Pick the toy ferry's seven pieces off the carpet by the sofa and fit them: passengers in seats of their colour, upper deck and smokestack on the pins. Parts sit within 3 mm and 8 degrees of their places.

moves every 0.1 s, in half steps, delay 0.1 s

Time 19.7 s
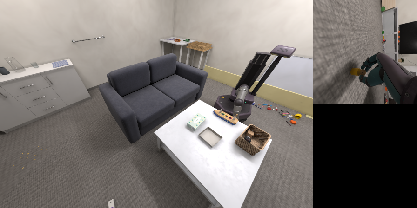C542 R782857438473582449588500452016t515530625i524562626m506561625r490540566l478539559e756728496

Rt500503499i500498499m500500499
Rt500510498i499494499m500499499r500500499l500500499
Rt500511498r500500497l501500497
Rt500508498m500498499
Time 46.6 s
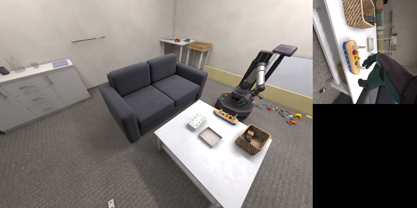C542 R738712476448578534452507413041t515519624i523575626m506575625r490540566l478539560e814638558

hold
B497498502
B487491508
R500498502 B473481516
R500496504500500500500 B461472523
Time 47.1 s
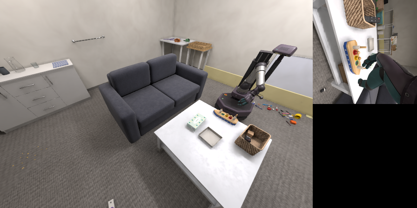C542 R740712477449578535452507412041t515519624i523575626m506575625r490540566l478539560e814638560

B456469527
B458470526
B466476521
B478485513
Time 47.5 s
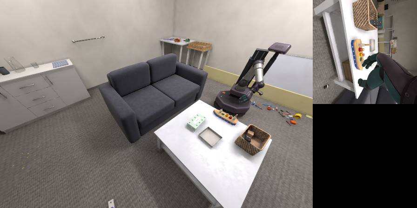C542 R751711491446578531459507409041t515519624i523575626m506575625r490540566l478539560e819638579

hold
hold
hold
hold
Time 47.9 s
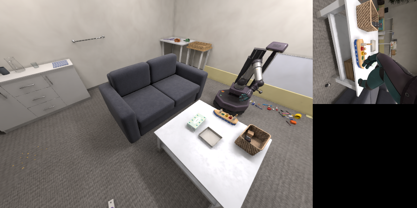C542 R754712496445578530461507408041t515519624i523575626m506575625r490540566l478539560e821638585

hold
R508524500498488498500
R516552500496474498500
R524580499496460498500
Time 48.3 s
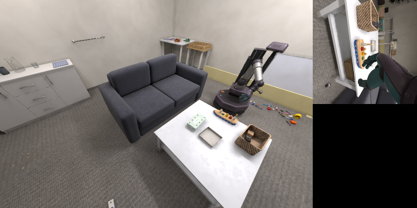C542 R754712495445579529462507408041t515519624i523575626m506575625r490540566l478539560e821638585

R528592499496454496500
R530600499496452496500
R530604499494450496500
R530606499494450496500
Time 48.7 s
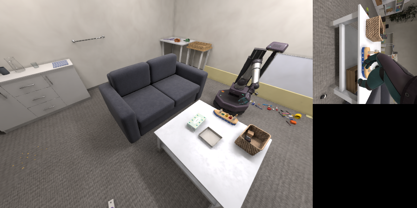C542 R758727494442580514485506401041t515519624i523575626m506575625r490540566l478539560e820638585

R530612501496450494500
R530616501496450494500
R528618501496450496500
R526620499496450498500
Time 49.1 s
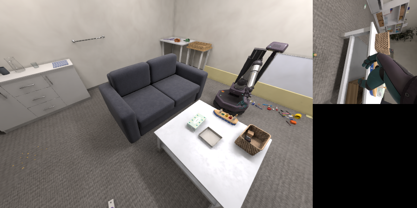C542 R763745493442582496513504401041t515519624i523575626m506575625r490540566l478539560e819641578

R524622499496450498500
R522628500496450498500
R522634500496450498500
R520638500496452498500
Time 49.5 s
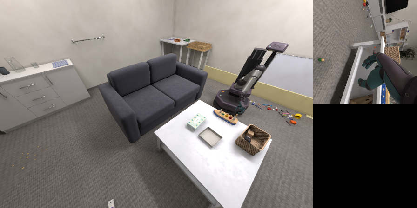C542 R768769492448582476544502410041t515519624i523575626m506575625r490540566l478539560e817653557

R520642500496454498500
R516642500498456498500
R514642500498458498500
R514642500498460498500
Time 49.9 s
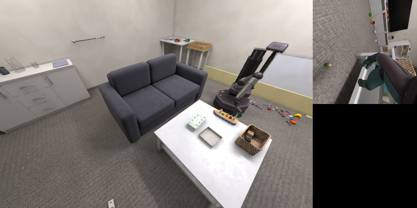C542 R771789491456582464564501423041t515519624i523575626m506575625r490540566l478539560e810666545

R514644500498460500500
R512644498498462500500
R510642494498464500500
R504640488498472500500
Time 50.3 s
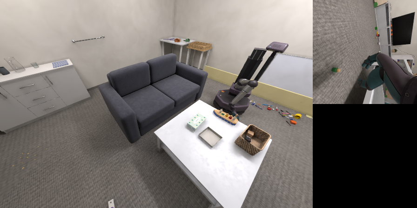C542 R774813490465582455580500440041t515519624i523575626m506575625r490540566l478539560e800687534

R496634480498480500500
R491614476500488500500
R488588478500494500500
R492552486
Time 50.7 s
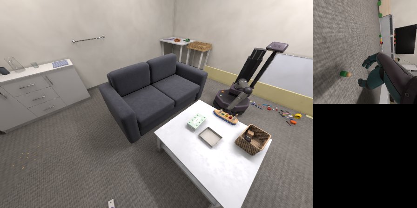C542 R774838487472582450588500452041t515519624i523575626m506575625r490540566l478539560e793713530

hold
R498506498
hold
hold
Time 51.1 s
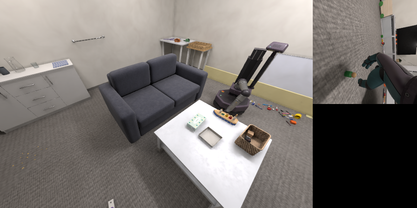C542 R773843486473582450588500452041t515519624i523575626m506575625r490540566l478539560e792717530

R500498500
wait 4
R500498498
hold
hold
hold
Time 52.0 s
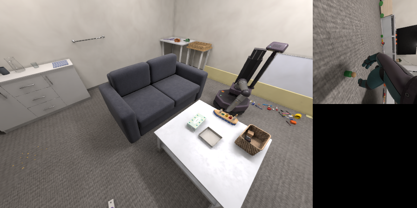C542 R773843485472582450588500452041t515519624i523575626m506575625r490540566l478539560e792716530

R496520492t500504500i500496500m500496500
R490540482m500498500l500500499
R485560474m500496500l501500500
R483564472t500504499i500497499
R485556474t500499500i500499500m499500500
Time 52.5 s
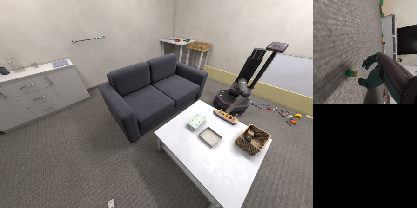C542 R771849482473582450588500452034t515522624i523571626m506572625r490540566l479539559e791725530

R488544480t500500501m500499500
R492524488t500499500i500501500m500500501
Rm500499500
hold
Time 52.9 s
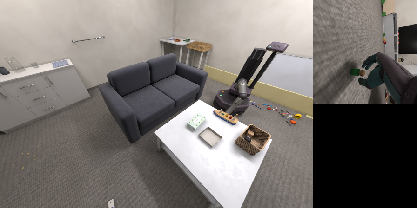C542 R770856479473582450588500452033t515522625i523570626m506571625r490540566l479539560e791732531

Rt500504500i500495500m500494499
Ri500495500m500495500
Ri500495500m500495500
Rt500503500i500495500m500495500
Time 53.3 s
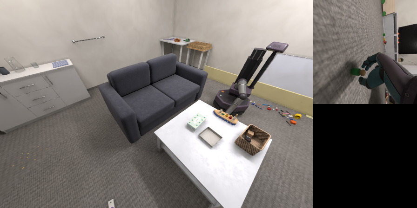C542 R769857479472582450588500452026t515525624i523567625m506566625r490540566l479539560e791732531

Rt500503500i500495500m500495500
Rt500503500i500495500m500495500
Rt500504500i500495500m500495500
Rt500499500i500499500m500495500
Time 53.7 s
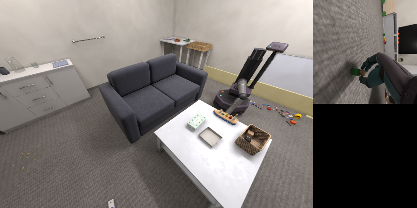C542 R769857479472582450588500452018t515528624i524562626m506561625r490540566l479539560e791732531

Rt500501500i500499500m500499500
R500500500t500507499i500497499m500498499r500500499l500500499
Rt501513497i499494498m500497498r500500497l500500497
Rt501511497i499495498
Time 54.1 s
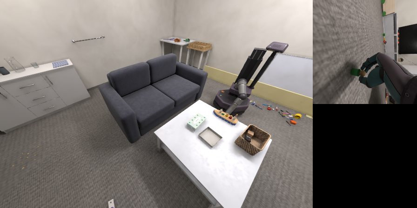C542 R769857479472582450588500452015t515529625i524560626m506559626r490540565l479539559e791732531

Rt501511497i499493498m500494497r500500497l501500497
Rt501511497r500500497l501501498
Rl501501498
Rt501512497r500500497l500500498
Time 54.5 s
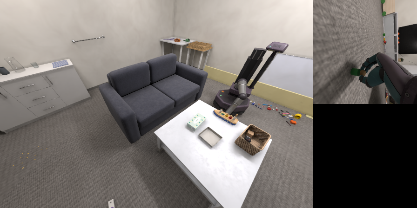C542 R769857479472582450588500452014t515530624i524559625m506559625r490540561l479540556e791732531

Rl500500498
Rr500501497l500500498
Rt502513497l500501498
R500486500i498493498m499494498r500501498l500501498
R500464500t502514496r500501498
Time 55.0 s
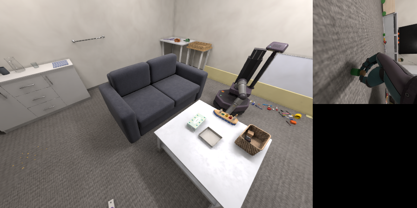C542 R769857479472582450588500452014t515530624i524559626m506559625r490541558l479541552e791732531

R496432502500504500500m500493497l500501499
R490402506500512498500r500501499
R482380510500524498500
R474370513500534498500
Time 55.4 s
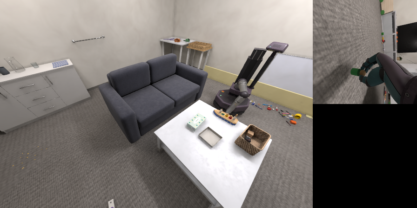C542 R768843480470582451585500447014t516530624i524559626m507558625r490542556l478542551e791718530

R466368517500542498500t501515495i499492497r499501500e518372510
R462370519500546498500m499493497
R462372521500548498500
R462372521500548500500
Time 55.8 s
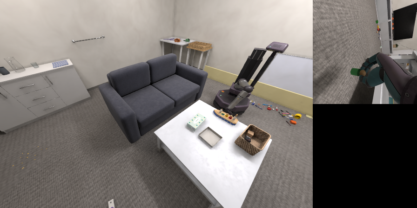C542 R762821483460582460569499428013t516530624i524559625m506558625r490543556l478542551e794697533

R462374521500548500500
R461374523500548500500
R461378523500546500500
R464384521500544500500
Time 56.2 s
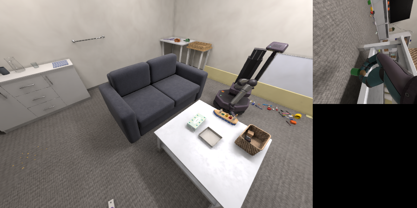C542 R756803486451582471550499413013t516530624i524559625m506558625r490543556l478542551e798682537

R470408517500536500500
R482442512
R494474506500510500500
hold
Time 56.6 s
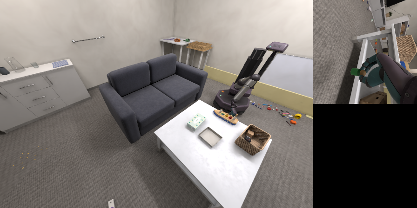C542 R751789489447582480533498406013t516530624i524559625m506558625r490543556l478542551e804669544

hold
hold
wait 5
R488460494500510500500
R474420487500520500500
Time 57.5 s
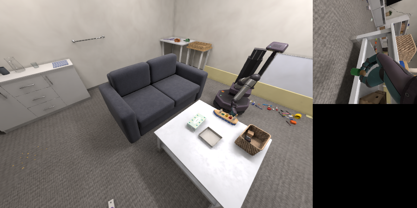C542 R751789489447582481532499405013t516530624i524559625m506558625r490543556l478542551e805668544

R460380479500528500500
R455368477500532500500
R447366473502534500500
R445368471502534500500
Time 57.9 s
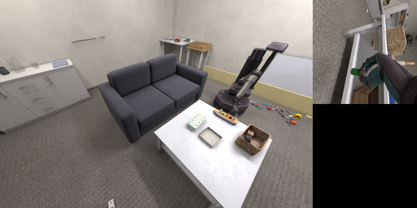C542 R745771486444582489517499402013t516530624i524559625m506558625r490543556l478542551e807659552

R437370469502534500500
R431372464500534502500
R421376462500536502500
R417382458500536502500
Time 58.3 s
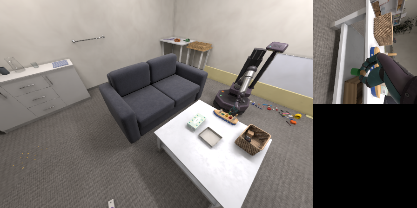C542 R734750481443582501498500400013t516530624i524559625m506558625r490543556l478542551e800652566

R409392456502534500500
R403402452502534500500
R395412450502534502500
R393424450500534502500
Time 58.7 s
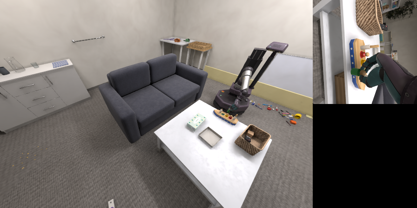C542 R719733474445582513478501403013t516530624i524559625m506558625r490543556l478542551e791655568

R403456456500530502500
R419490464500524502500
R446522479
R470536489500508502500
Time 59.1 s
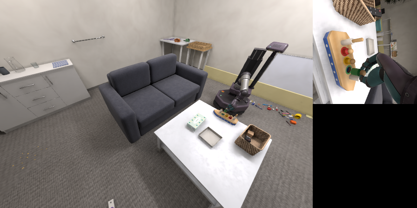C542 R704726467447582523462502408013t516530624i524559625m506558625r490543556l478542551e784667558

R488530496
hold
hold
R500498502
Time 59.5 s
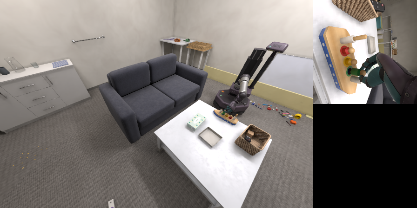C542 R701731466447582524460501408013t516530624i524559625m506558625r490543556l478542551e782673554

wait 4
R500498504
hold
hold
hold
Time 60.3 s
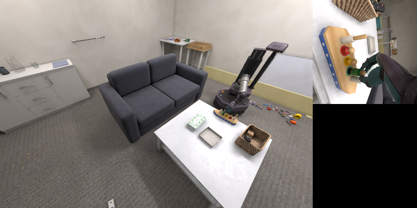C542 R701731466447581524460501408013t516530624i524559625m506558625r490543556l478542551e782672554

hold
R500500502
R500504502502500496500
R500508502
R498510500504500496500
R500508500
R500510500502500498500
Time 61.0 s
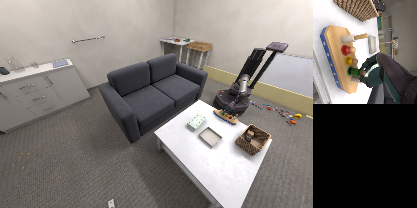C542 R701732466449582525460503408013t516530624i524559625m506558625r490543556l478542551e782673554

R502510500
R500510502
R500510502
R500510502
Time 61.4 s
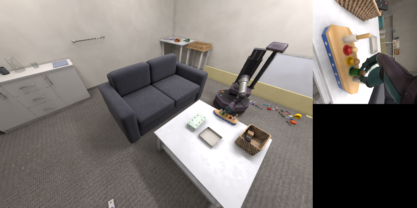C542 R701734466449582526460504409013t516530624i524559625m506558625r490543556l478542551e781675553

R500512502
R500512502
R500512502
R500512500
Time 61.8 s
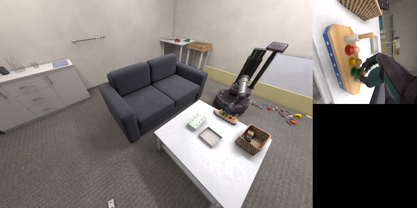C542 R701736466449582526460504409013t516530624i524559625m506558625r490543556l478542551e781675553

hold
R500504502
R500500502
hold
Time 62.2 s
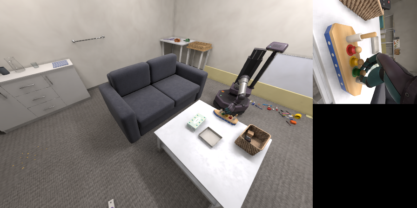C542 R701738466449582526460504409013t516530624i524559625m506558625r490543556l478542551e781676553

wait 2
Rt501511497i498494498m500495498
Rt500504499i499498499m500498499
Rt500499500i500501500m500501500
Rt500497500i501503500m500503500
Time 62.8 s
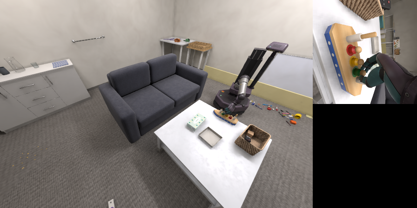C542 R701738466449582526460504409015t515529624i524560625m506559625r490543556l478542551e781676553

Rt500495500i500505500m500505500
Rt500494500i500509500m500510500r500499502l501498502
Rt500497500i499507500m500508500r500498506l501497503
Rt500501500i500504500m500504500r500499504l500499504
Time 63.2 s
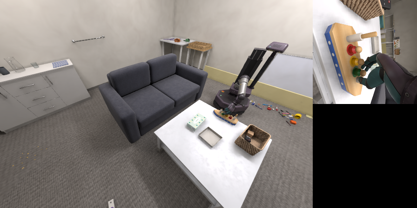C542 R701738466449582526460504409029t515523624i524568625m506568625r490541559l479540553e781676553

R502496502t500497500i500506500m500505500l500499503
R506486500t500495500i500506500m500506500r500500502
R510472496l501500502
R516450492r500500502l501500502
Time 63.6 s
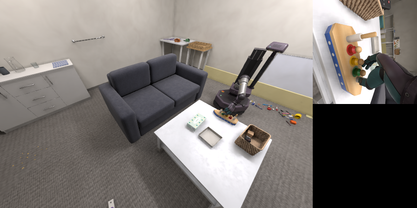C542 R701738466449582526460504409037t515521624i524573625m506573625r490541562l478539556e781675553

R522432488r500500502
R526422489r500500502l500500502
R528420487r500500502
R520442492l500500502
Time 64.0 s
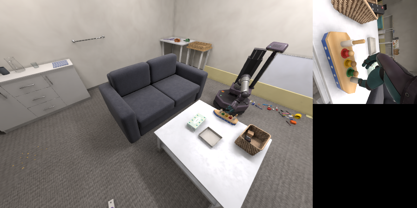C542 R705726464449582526460504409040t515519624i524575625m506575625r490541565l478539558e784672553

R512466496r500499501
hold
Rr500499501
hold
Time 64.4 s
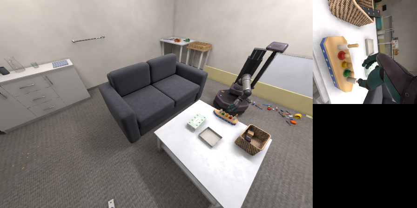C542 R707721463449582526460504409040t515519624i524575625m506575625r490540566l478539560e785672553

hold
R497488534500498500500
R494474568500496498500
R492460604500494498500e500420594
R495454620500492498500
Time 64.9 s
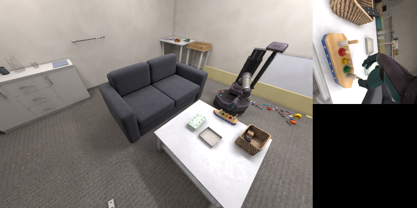C542 R706719469449582525461504408040t515519624i524575625m506575625r490540566l478539560e785668557

R497454626502492498500
R499454628502492496500
R501454630502492496500
R501456630502492496500
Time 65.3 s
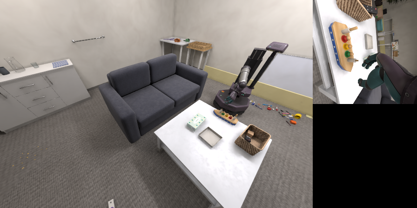C542 R705712489449583524465505406040t515519624i524575625m506575625r490540566l478539560e787654574

R503456630
R503458630502496496500
R503460632502496496500
R503462632
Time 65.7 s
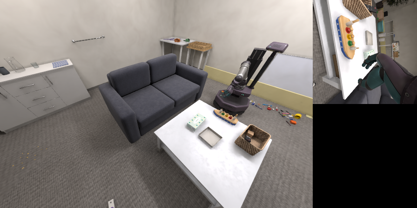C542 R706705511449583522469507405040t515519624i524575625m506575625r490540566l478539560e793645591

R507466632502496498500
R509468632502496496500
R515472632502496496500
R517474632502496496500
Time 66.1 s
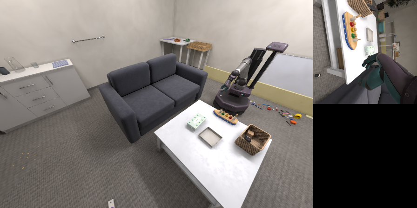C542 R706699532450584522471508405040t515519624i524575625m506575625r490540566l478539560e802639604

R525476631502496496500
R529478631502494496500
R533480625502494496500
R533484613
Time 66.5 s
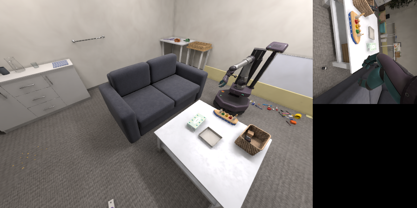C542 R710696554451585521474509404040t515519624i524575625m506575625r490540566l478539560e815636611

R524490579502496498500
hold
hold
hold
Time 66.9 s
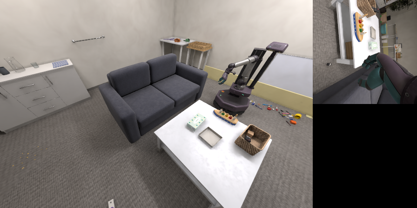C542 R714694566451585521477510403040t515519624i524575625m506575625r490540566l478539560e825635610

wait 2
B500500498
B500499494
B500497487
B501495480
